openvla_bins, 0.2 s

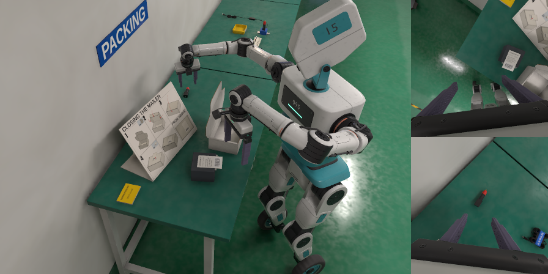R -98 -303 2092, -2 48 88, 97 -22 14, 70. L 117 49 1435, 0 73 68, -41 -62 67, 128. Base. Camera 1341, 0 -73 -68

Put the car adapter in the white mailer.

119 129 168 133 152 160 139 128 128 128 128 128 128 255 128 128 128
